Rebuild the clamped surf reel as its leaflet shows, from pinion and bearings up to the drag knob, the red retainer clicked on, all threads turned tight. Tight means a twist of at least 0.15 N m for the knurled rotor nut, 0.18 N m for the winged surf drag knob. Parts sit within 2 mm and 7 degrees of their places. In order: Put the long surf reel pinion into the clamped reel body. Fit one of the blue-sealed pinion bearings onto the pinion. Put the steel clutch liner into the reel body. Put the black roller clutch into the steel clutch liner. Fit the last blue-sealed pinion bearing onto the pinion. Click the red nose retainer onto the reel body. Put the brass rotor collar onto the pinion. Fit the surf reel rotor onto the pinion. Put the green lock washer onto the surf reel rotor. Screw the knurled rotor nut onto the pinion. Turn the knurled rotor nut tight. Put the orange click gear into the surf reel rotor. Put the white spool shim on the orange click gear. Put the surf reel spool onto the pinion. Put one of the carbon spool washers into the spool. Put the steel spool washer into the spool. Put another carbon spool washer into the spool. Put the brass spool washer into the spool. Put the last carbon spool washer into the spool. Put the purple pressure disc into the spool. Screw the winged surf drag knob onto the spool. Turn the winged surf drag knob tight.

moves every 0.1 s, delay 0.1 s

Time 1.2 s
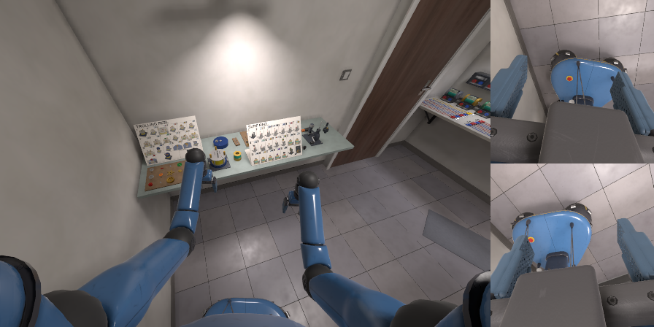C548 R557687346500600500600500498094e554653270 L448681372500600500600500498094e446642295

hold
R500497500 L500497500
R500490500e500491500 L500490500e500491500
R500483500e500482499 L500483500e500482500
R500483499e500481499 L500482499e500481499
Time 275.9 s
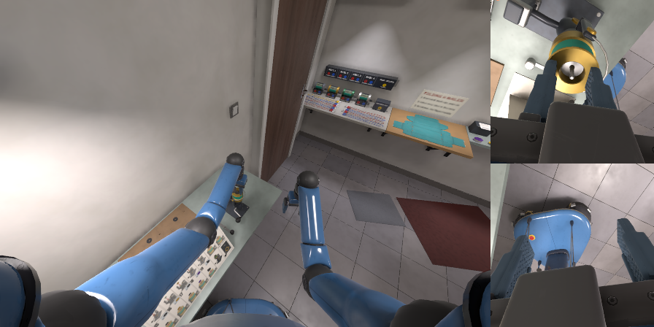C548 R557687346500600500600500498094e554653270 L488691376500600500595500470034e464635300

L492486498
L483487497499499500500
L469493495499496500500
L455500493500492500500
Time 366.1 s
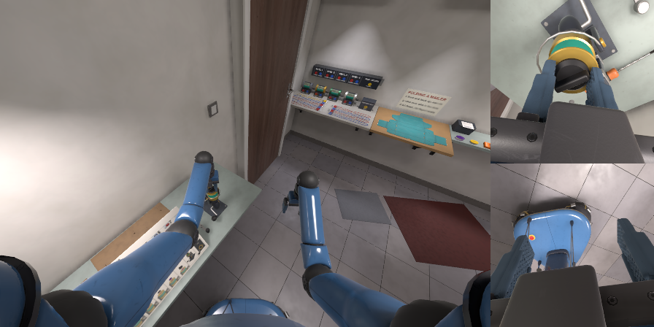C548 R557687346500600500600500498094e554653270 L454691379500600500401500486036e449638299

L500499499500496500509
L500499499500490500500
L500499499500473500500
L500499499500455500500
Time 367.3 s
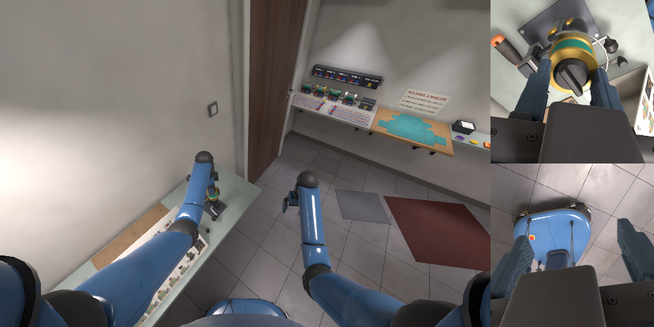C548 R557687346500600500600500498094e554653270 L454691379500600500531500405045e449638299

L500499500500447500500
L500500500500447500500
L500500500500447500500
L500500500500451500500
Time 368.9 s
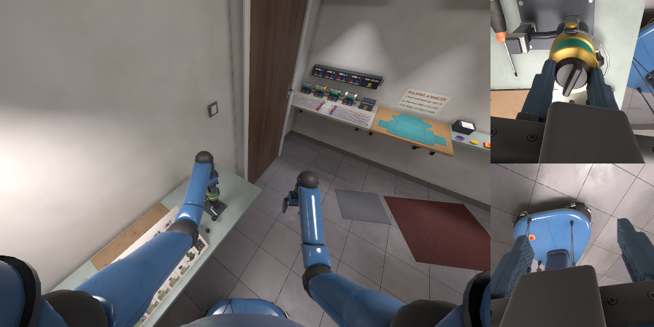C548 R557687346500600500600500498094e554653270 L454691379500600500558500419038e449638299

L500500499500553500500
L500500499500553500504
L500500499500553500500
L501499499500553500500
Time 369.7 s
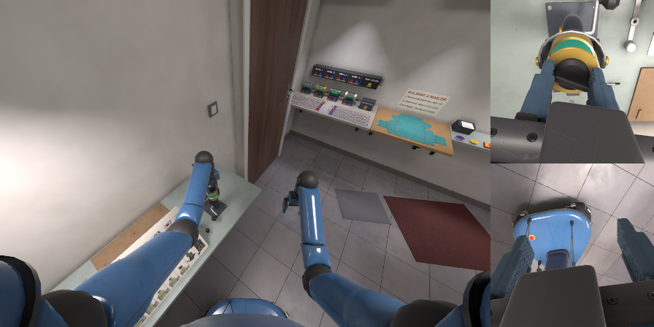C548 R557687346500600500600500498094e554653270 L454691379500600500422500437038e449638299

hold
hold
hold
hold
L500500500500501500523
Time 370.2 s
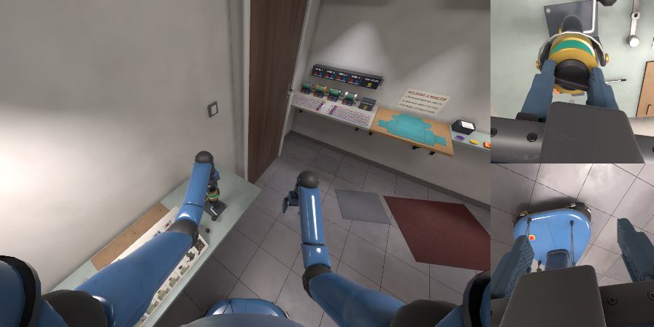C548 R557687346500600500600500498094e554653270 L454691379500600500420500440037e449638299

hold
hold
L500499500
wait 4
L500497500
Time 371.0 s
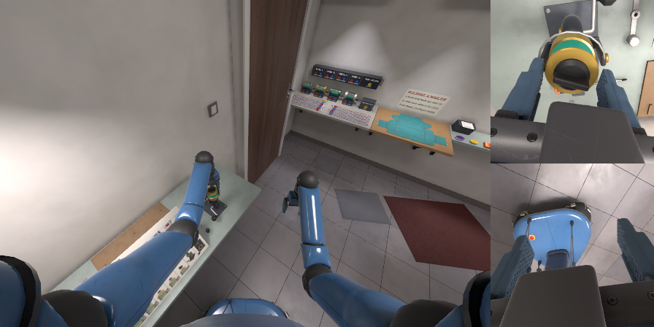C548 R557687346500600500600500498094e554653270 L454691379500600500419500441060e449638299

L500493500
L500486500
L500480499
L504480496500498500500
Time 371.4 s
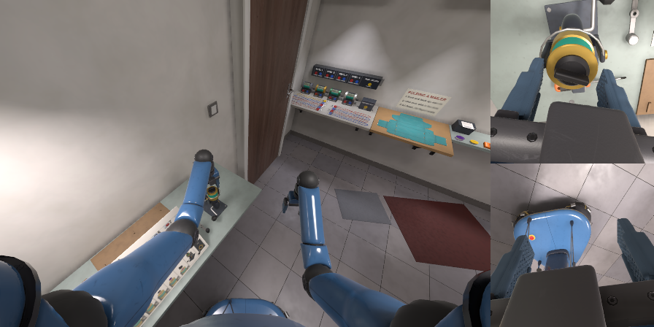C548 R557687346500600500600500498094e554653270 L454688379500600500419500441060e449638300

L511485490500496500500
L520490483500486499500
L527495477501470498500
L530498473501459498500
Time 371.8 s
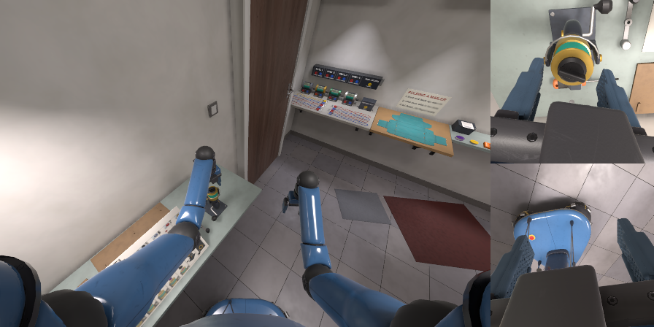C548 R557687346500600500600500498094e554653270 L459681375501600500426501433060e451640297

L531498473501456498500
L530498475501459499500
L527499477502464499500
L521500482501473499500
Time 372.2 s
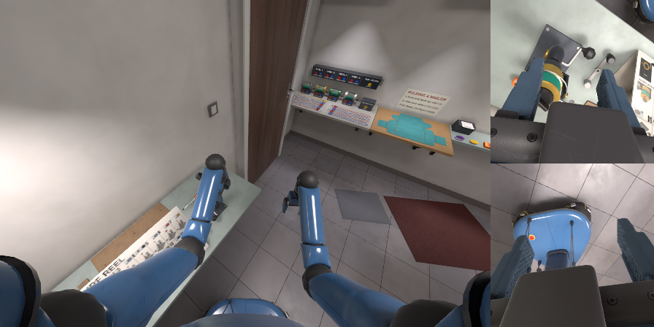C548 R557687346500600500600500498094e554653270 L472680363502600504480504402060e455646287

L513500488499486499500
L507499494498495500500
L502500498499499500500
L500500500
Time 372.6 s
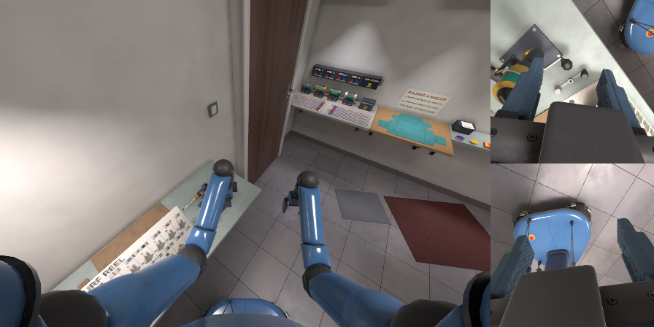C548 R557687346500600500600500498094e554653270 L479680358501600504506504400060e457648283

hold
hold
hold
hold
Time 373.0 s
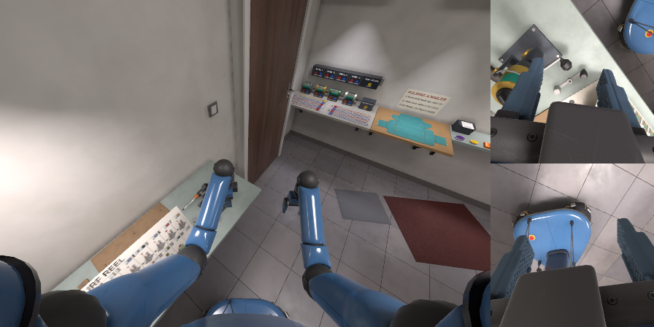C548 R557687346500600500600500498094e554653270 L479680357501600504506504400060e457648283

hold
hold
hold
hold
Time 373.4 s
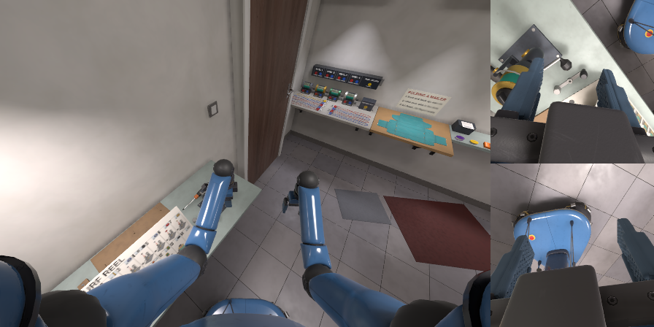C548 R557687346500600500600500498094e554653270 L479680357501600504506504400060e457648283

hold
hold
hold
hold
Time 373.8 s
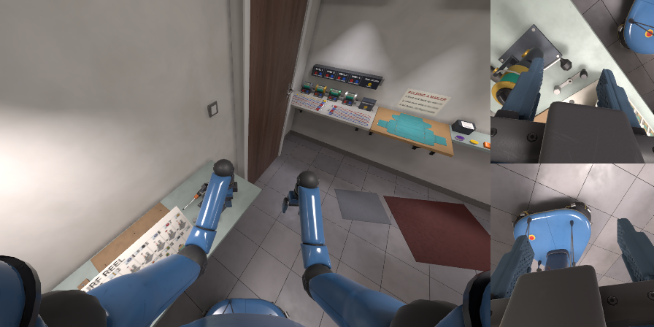C548 R557687346500600500600500498094e554653270 L479680357501600504506504400060e457648283

done
